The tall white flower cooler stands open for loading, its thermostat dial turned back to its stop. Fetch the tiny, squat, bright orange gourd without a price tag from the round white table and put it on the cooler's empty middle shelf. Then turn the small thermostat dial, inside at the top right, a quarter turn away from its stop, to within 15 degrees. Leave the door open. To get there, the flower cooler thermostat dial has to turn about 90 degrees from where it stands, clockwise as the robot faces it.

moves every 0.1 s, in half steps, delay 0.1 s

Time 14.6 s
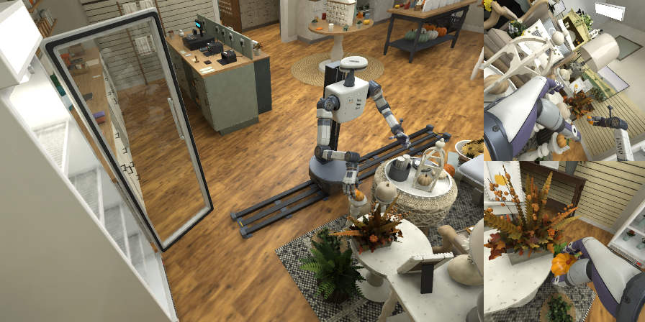C540 R639831538525590465437488423059t517517628i524588628m501592628r481580623l467592608e613829642 L748823643421486441440505580096t515512623i521394624m504394625r487393622l472396602e774827772

R386450531498516501500
R388456533498516501500e439494516
R386458534497518502500e438492519
R383460533497520502500
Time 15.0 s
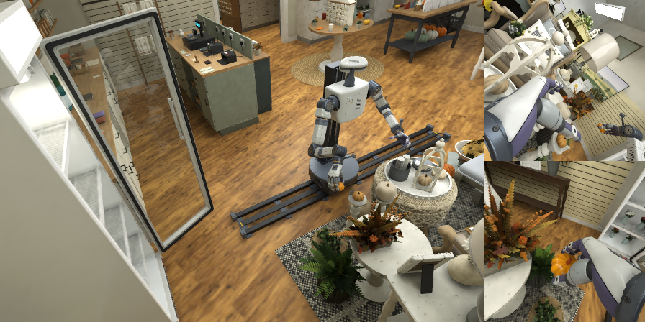C540 R613820545520590461428486432059t517517628i524588628m501592628r481580623l467592608e601829645 L748823643421486441440505580096t515512623i521394624m504394625r487393622l472396602e774827772

R383464533497522502500
R383468533497522502500
R381470534497522502500
R381474534497522502500
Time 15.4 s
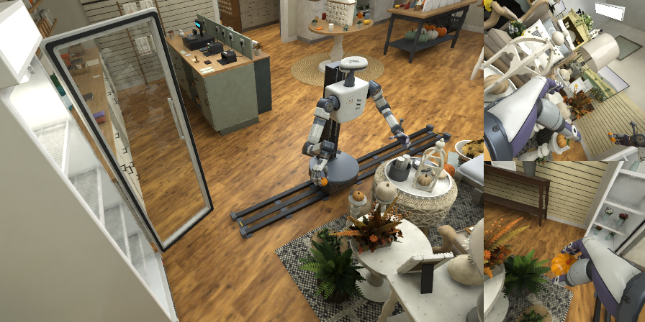C540 R588812552512589456419484444059t517517628i524588628m501592628r481580623l467592608e591827649 L748823643421486441440505580096t515512623i521394624m504394625r487393622l472396602e774827772

R381474534497522502500
R384476535497520502500e460488523
R381474534497520502500e459486522
R381474534496520501500e466486517
